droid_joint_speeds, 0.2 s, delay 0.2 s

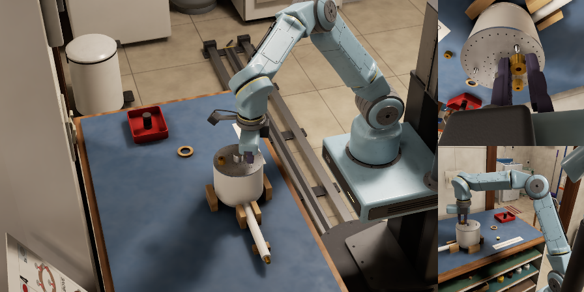R joints 3 30 49 81 -51 94 -140, 520 245 1059, 1 0 -100, 37 93 0, 15. Torso joints 427. Camera 911 1550 2172, -18 -76 -62, -97 26 -3

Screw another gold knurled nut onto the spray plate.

[0.01, 0.02, 0.00, 0.09, 0.03, -0.13, 0.08, 1.00, 0.000]
